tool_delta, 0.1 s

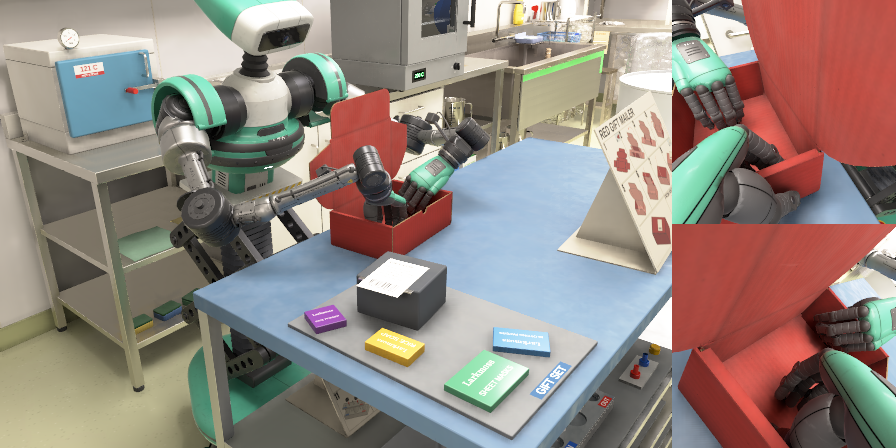R 74 556 1219, 1 100 -1, 34 1 94, 26, tips 18 26 125, 21 67 125, 4 67 125, -12 67 122, -27 70 109. L 152 541 1393, -38 87 33, 67 1 74, 5, tips 16 -36 125, 21 -56 125, 4 -56 124, -12 -55 121, -27 -56 109. Base. Camera 1424, -1 39 92, 100 3 0

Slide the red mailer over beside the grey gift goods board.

R504493502500501503499t499501500i500500500m500500500l500499500 L492494495499502502495t502483494i500508496m500503499r500501500l500500500 B500500500
